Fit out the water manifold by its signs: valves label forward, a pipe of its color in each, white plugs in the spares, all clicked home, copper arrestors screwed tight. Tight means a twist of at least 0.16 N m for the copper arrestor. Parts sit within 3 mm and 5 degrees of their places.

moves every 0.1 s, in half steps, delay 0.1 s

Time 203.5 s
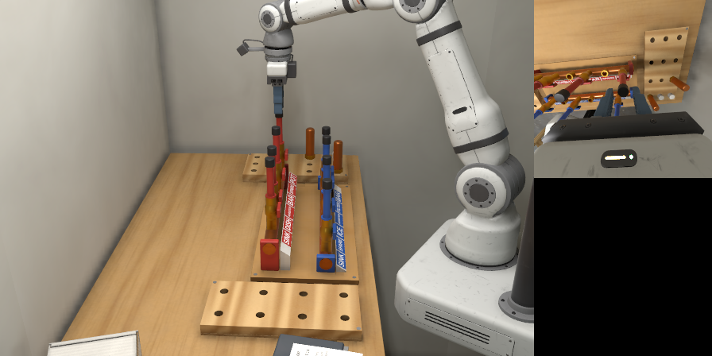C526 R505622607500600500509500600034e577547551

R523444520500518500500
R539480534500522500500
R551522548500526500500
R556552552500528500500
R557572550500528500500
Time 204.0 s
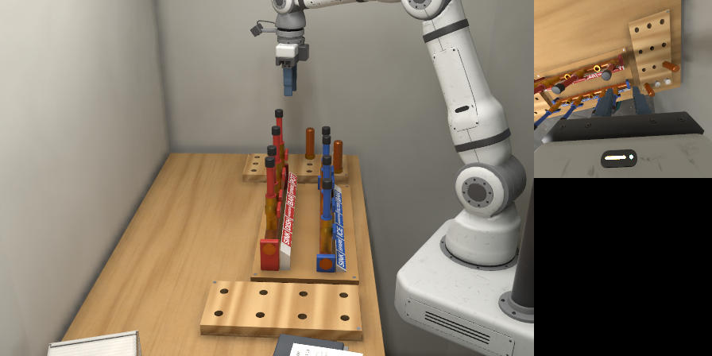C526 R515620616500600500530500595034e581546553

R554578547500530500500
R553580546500530500500
R553580546501530498500
R553578546501530498500
R553578546500530500500
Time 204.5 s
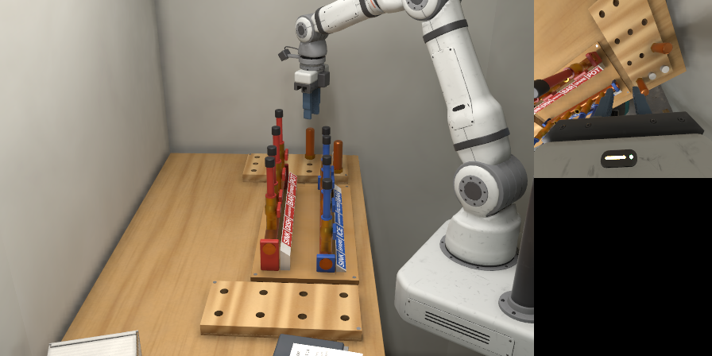C526 R530641629500600499555500583034e582549561

R553578546500528500500
R551580548500528500500
R550578546503530500500
R550578544503530500500
R539572534500524500500
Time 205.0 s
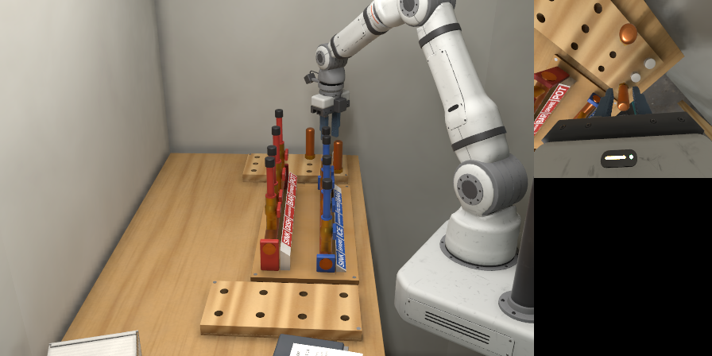C526 R543663641500600500576500565034e583555573

R529564525500516500500
R515546513500510500500
R506528502
R500512500
hold
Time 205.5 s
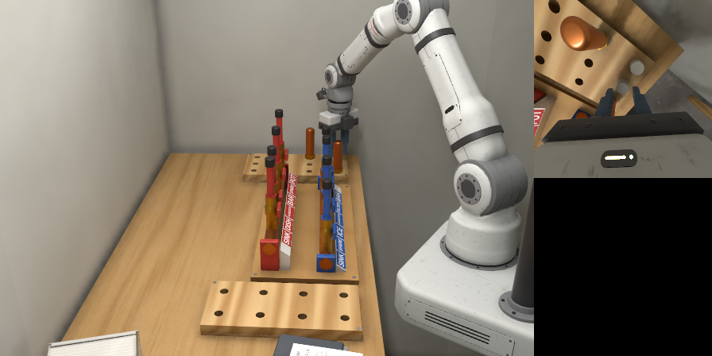C526 R547674645500600499581500558034e582560579

hold
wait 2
R498508499
R498518499
R498522499
R500518500
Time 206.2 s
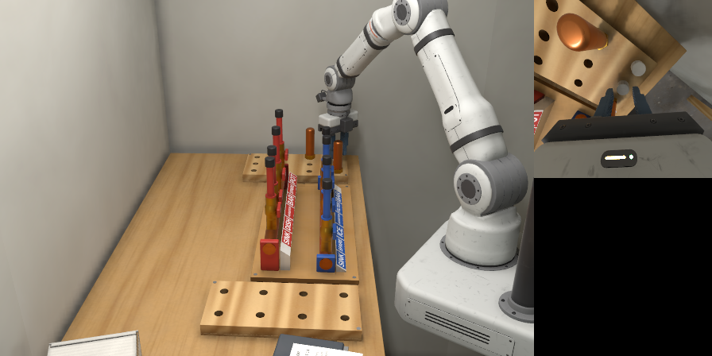C526 R547676645500600499581500558034e581561580

R501512498
R500508500500500500492
R500504500
R500502500
hold
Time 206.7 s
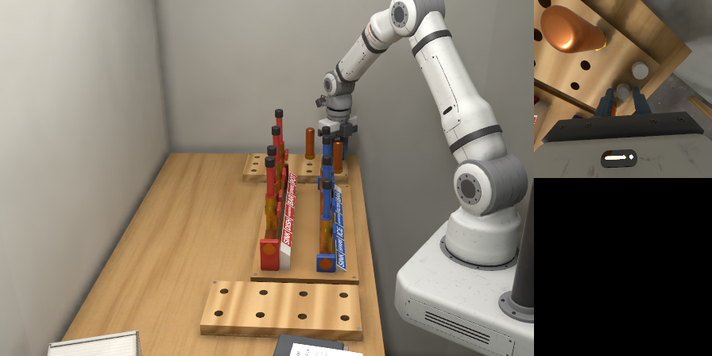C526 R547679645500600499581500558029e581562581

R500500500500500500492
hold
hold
R500500500500500500492
hold
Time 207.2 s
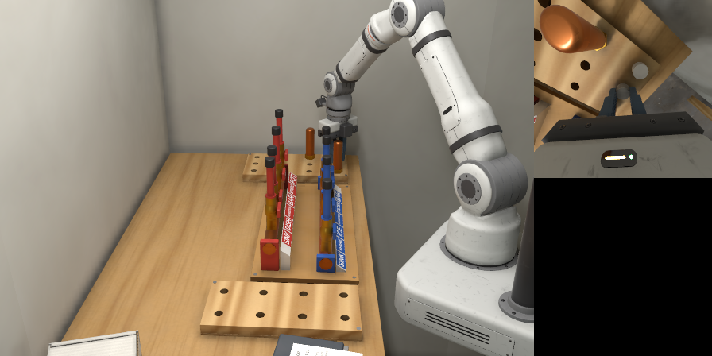C526 R547679645500600499581500558023e581562581

hold
R500482500
R500458500
R501426498
R501402498
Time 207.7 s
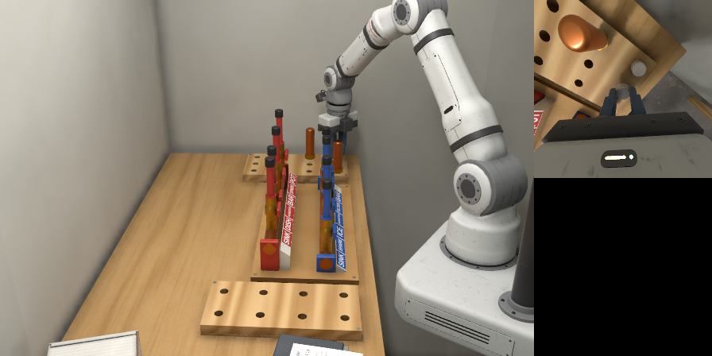C526 R547670645500600499581500558023e582558578

R501388498
R500388497
R500390494
R498392485
R495402461
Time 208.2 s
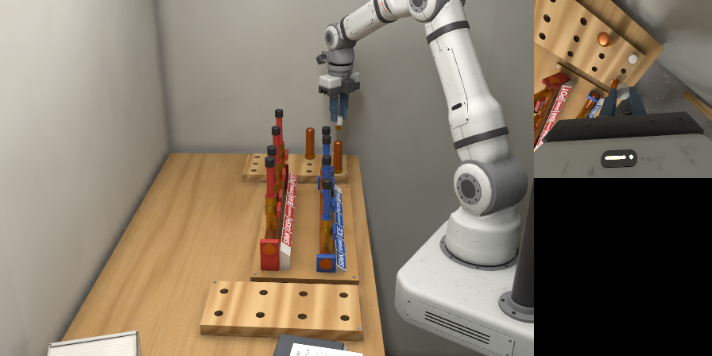C526 R547641643500600499581500559023e588550567

R490418435
R486438413
R484458400500500500500
R483472392
R483482389
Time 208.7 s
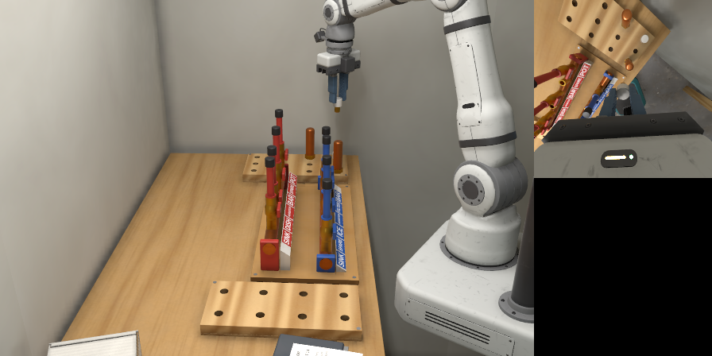C526 R543626620500600500581500559023e594541547

R483486389
R483488389
R483490389
R483490389
R483490389
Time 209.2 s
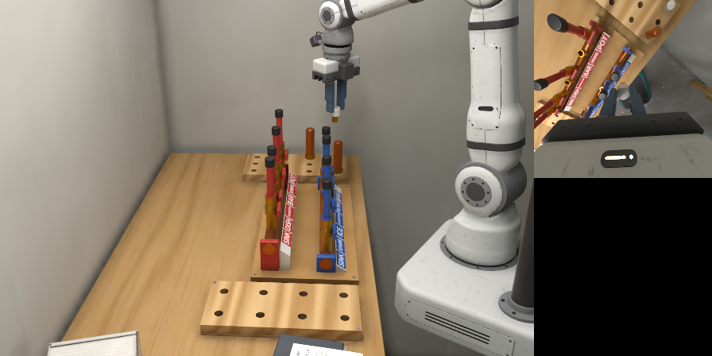C526 R539623590500600500581500559023e604537530

R483490389
R481490388
R481490388
R481494388
R480500389
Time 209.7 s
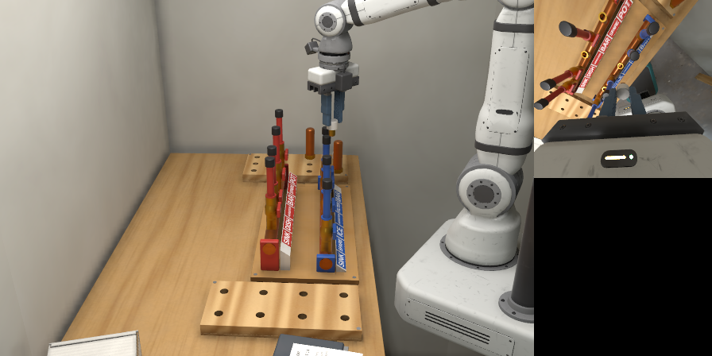C526 R534620561501600500581499559023e614537522

R480518392
R482538399
R488566423
R491590450
R494606476
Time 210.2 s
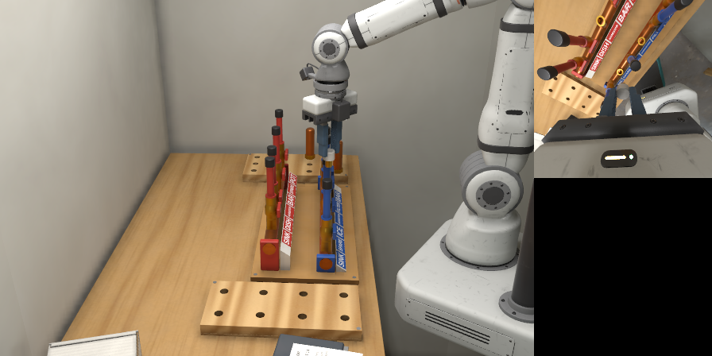C526 R531633538501600500581499559023e614537523

R495610493
R498600499
R500582500
R500556500
R502534501
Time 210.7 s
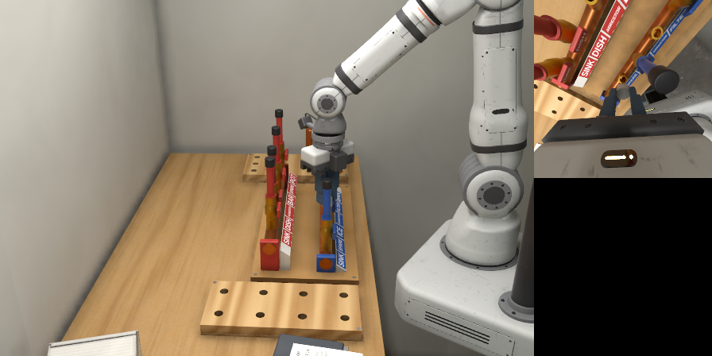C526 R531657537501600500581499558023e599538525

R500516500
hold
R500500500500498500500
hold
hold
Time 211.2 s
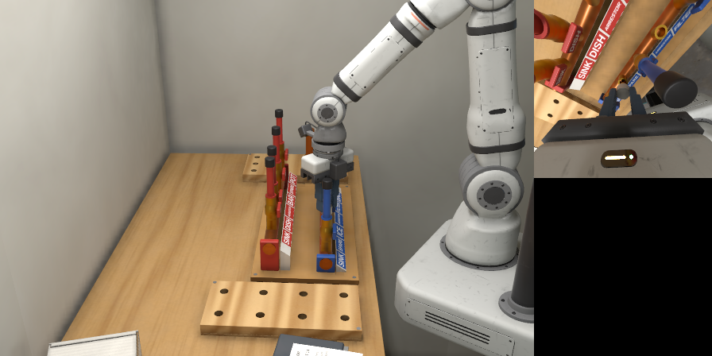C526 R531659537501600500581500559023e598538525

R500508500
R500516500
R500520500
R500516500
R500518500
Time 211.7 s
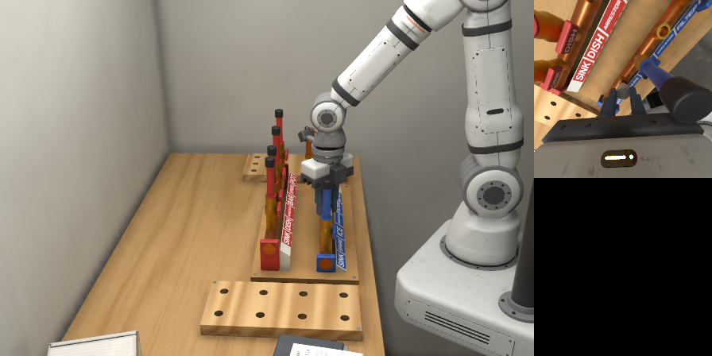C526 R531663537501600500581500559023e595538526

R500522500
R500522500
R500518500
R500514500
R500514500
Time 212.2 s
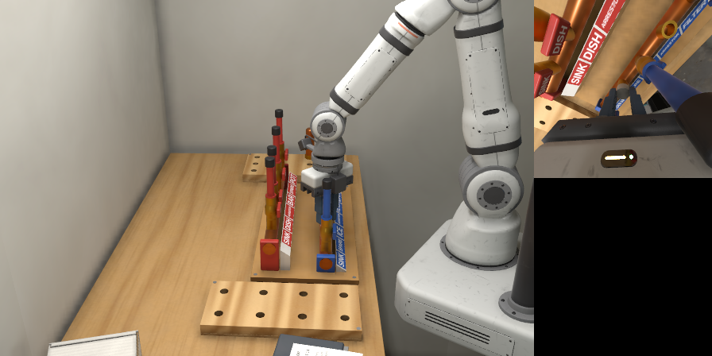C526 R531667537501600500581500559023e591539527

R500520500
R500524500
R500524500
hold
hold
hold
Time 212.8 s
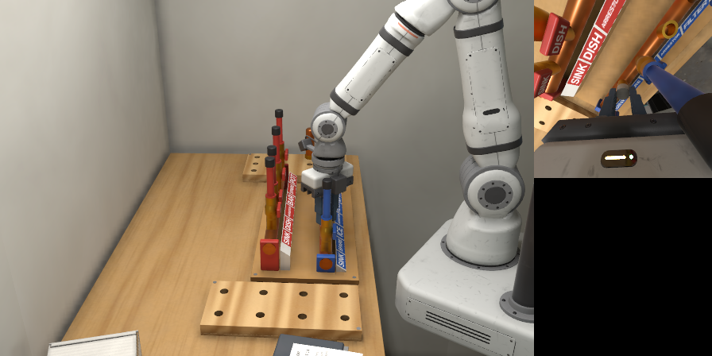C526 R531667537500600500581500559023e590539527

R500510500
R500498500
R500496500
hold
R500494500
hold
R500494500500500500511
R500496500
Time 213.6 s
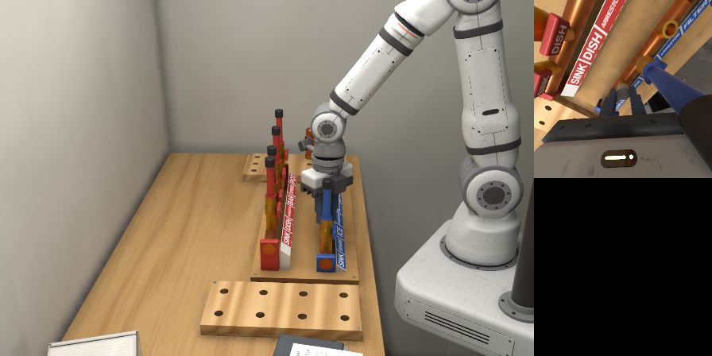C526 R531667537500600500581500559023e591539527

hold
hold
R500496500
R501478498
R501456498
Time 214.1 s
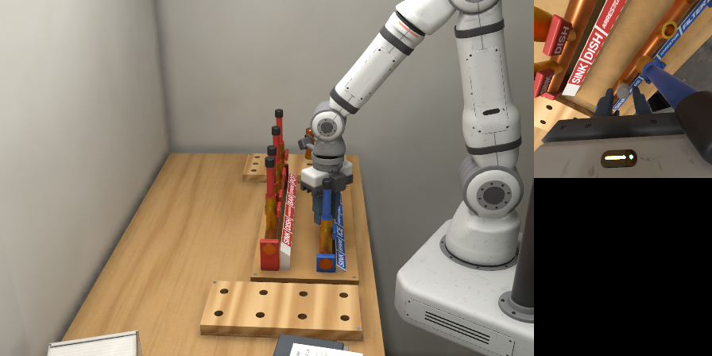C526 R530665537500600500581500559034e593539526

R500426500
R500402500
R502390501
R502388504
R503394521
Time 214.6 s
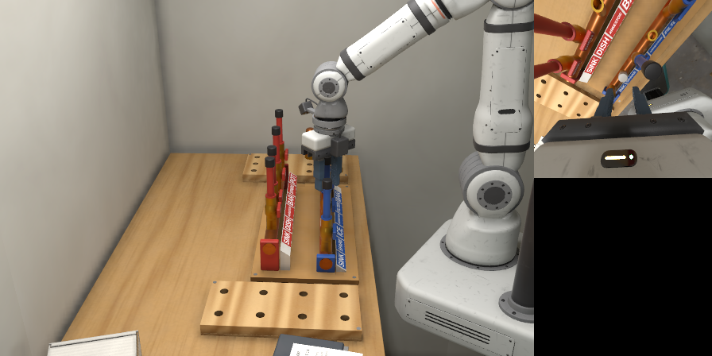C526 R531640538500600500581500559034e611537523

R506406545
R511432576
R515460598
R517486611501502498500
R516502615
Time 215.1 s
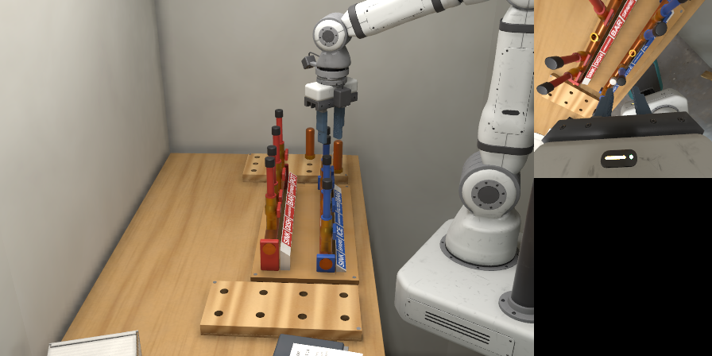C526 R534624558500600499581500559034e614537522

R516512615
R516516615
R519518615
R519518615
R516518615
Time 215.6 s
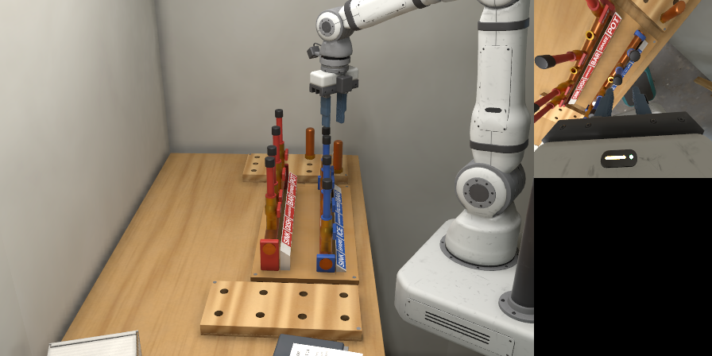C526 R538627588500600499581500559034e603537530

R516518615
R517518614
R517518614
R517518614
R516520615
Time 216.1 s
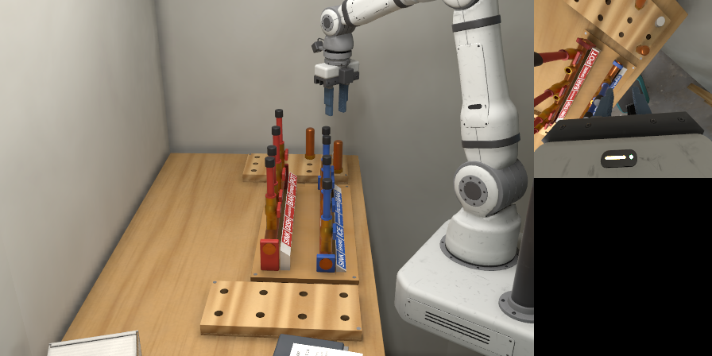C526 R542631617500600499581500559034e594541547

R517522614
R517526614
R517534611
R515548604
R513568588
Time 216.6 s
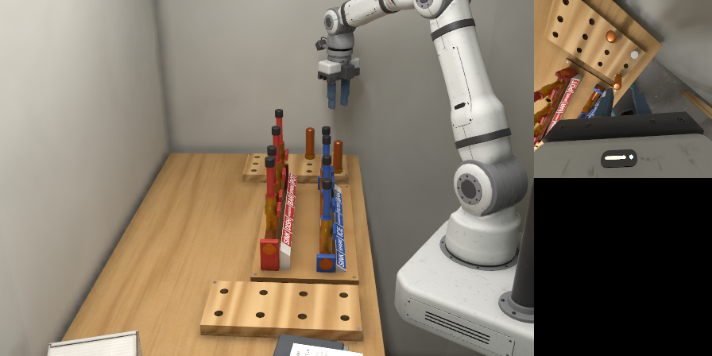C526 R547639647500600499581500559034e588551569

R510588567
R507604541
R501610517
R499602504
R500586500
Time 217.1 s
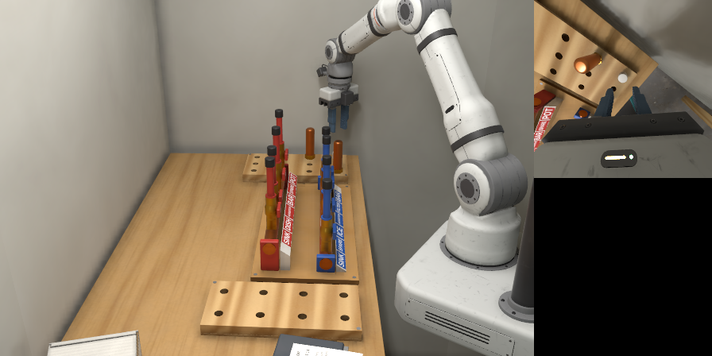C526 R548665656500600500581500559034e583562583

R500560500
R501536498500500500500
R500514500
R501504498
hold
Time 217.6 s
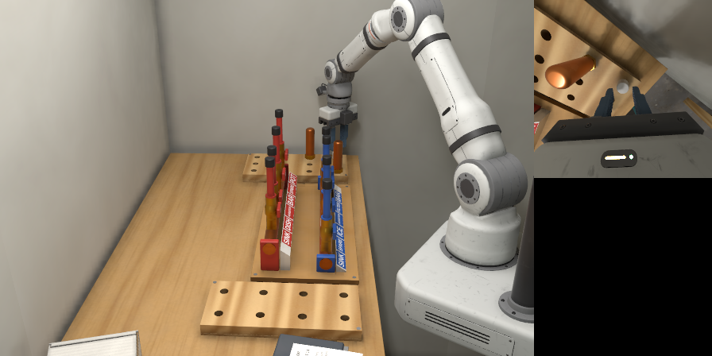C526 R548674656500600500581500559034e582565586

R500500500
R500502500
R499510502
R499520502
R499526502
R500522500
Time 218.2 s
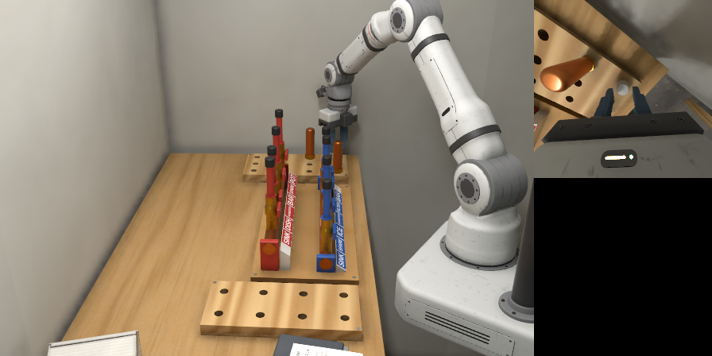C526 R548677657500600500581500559034e581567588

R500514500
R500508500500500500492
R500506500
hold
R500502500500500500492
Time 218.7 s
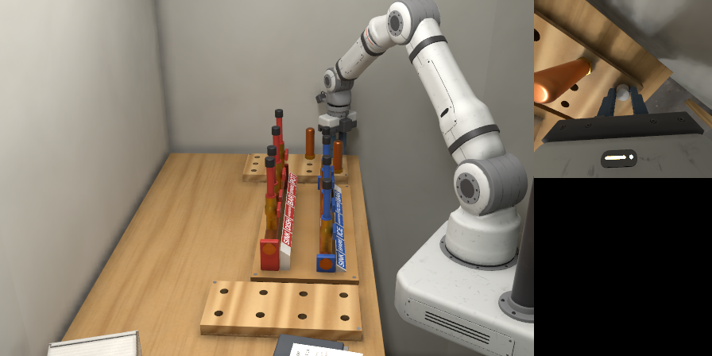C526 R548680657500600500581500559026e580568588

R500500500
hold
hold
R500500500500500500492
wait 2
R500480500
R498456499
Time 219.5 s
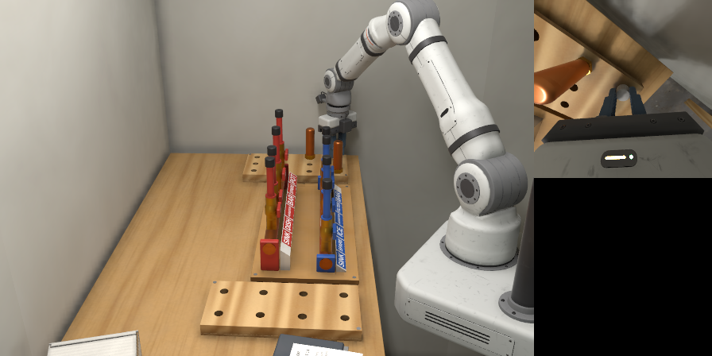C526 R548679657500600500581500559023e581567588

R495424493
R492402485
R481394470
R469402454
R459412440
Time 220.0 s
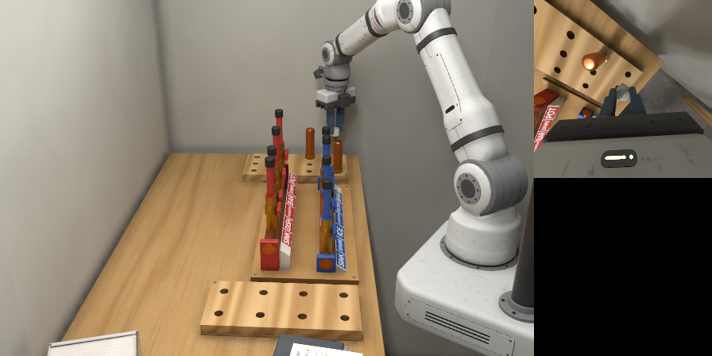C526 R544655651500600500581500559023e583557576

R453422429
R450430424
R446438418
R445442417
R445442417
